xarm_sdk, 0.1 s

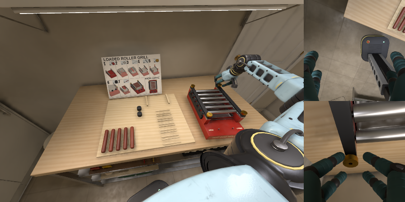R 408 -733 141, 39 -23 -89, 50 87 -1, 28, tips 19 -23 131, 19 21 131, -19 22 131, -19 -21 131. L 348 339 388, 0 0 -100, 0 -100 0, 112, tips 19 66 131, 19 -66 131, -19 -66 131, -19 66 131. Base. Head -28 46. Camera 121 -40 560, 61 -33 -72, -48 -88 0
right.set_servo_cartesian([408.3, -732.9, 140.9, -179.6, 26.7, 150.1])
right.set_gripper_position(214)
right.move_thumb(18.9, -22.9, 131.3)
right.move_index(18.6, 21.4, 131.2)
right.move_middle(-18.6, 21.8, 131.2)
right.move_ring(-18.6, -21.2, 130.7)
left.set_servo_cartesian([347.6, 339.4, 388.1, 179.9, 0.0, 0.0])
left.set_gripper_position(850)
left.move_thumb(18.6, 66.1, 131.1)
left.move_index(18.6, -66.1, 131.0)
left.move_middle(-18.6, -66.1, 131.0)
left.move_ring(-18.6, 66.1, 131.0)
base.move(0.0, 0.0, 0.0)
head.move(-28.4, 45.8)

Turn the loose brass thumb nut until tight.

right.set_servo_cartesian([405.6, -761.6, 140.9, -179.8, 26.4, 149.9])
right.set_gripper_position(171)
right.move_thumb(18.9, -17.9, 130.3)
right.move_index(18.6, 21.3, 131.2)
right.move_middle(-18.6, 21.3, 131.2)
right.move_ring(-18.6, -21.5, 130.8)
left.set_servo_cartesian([348.9, 339.6, 387.6, 180.0, 0.1, 0.0])
base.move(0.0, 0.3, 0.0)
